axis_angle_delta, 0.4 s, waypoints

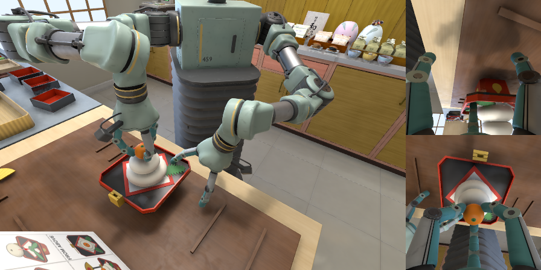R 447 -285 166, 0 0 -100, -91 -41 0, 33, tips 0 -23 145, 21 12 145, -21 14 145. L 462 -144 61, -19 -32 -93, 98 -6 -18, 142, tips 0 82 147, 71 -41 147, -71 -41 147. Base. Camera 825 -236 515, -75 20 -63, 22 97 5

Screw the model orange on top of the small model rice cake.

right position: 0.0 0.1 0.1; rotation: 0.00 0.00 -1.00 60.9; gripper: 1.8; thumb: 0.0 3.2 -2.0; index: -3.9 -2.1 -3.1; middle: 3.8 -2.6 -3.1
left position: 0.0 0.0 -0.1; rotation: 0.87 -0.46 -0.17 0.5; thumb: 0.0 0.0 0.0; middle: 0.4 0.2 0.2
base: 0.0 0.0 0.0
